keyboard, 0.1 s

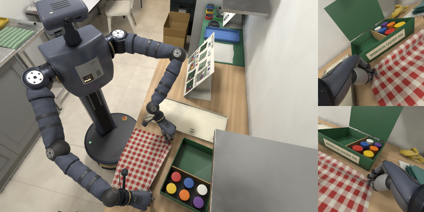R -51 972 184, 20 92 33, 95 -10 -29, 0, tips 13 42 124, 24 48 125, 2 50 125, -10 43 56, -22 42 51. L 50 974 464, 3 97 -23, -83 16 54, 0, tips 15 -52 121, 26 -47 125, 5 -38 120, -10 -43 56, -22 -42 51. Base. Camera 1002, 0 81 59, 100 0 0

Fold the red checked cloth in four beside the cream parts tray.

R> d4 f2 s1 L> d5 f2 s1
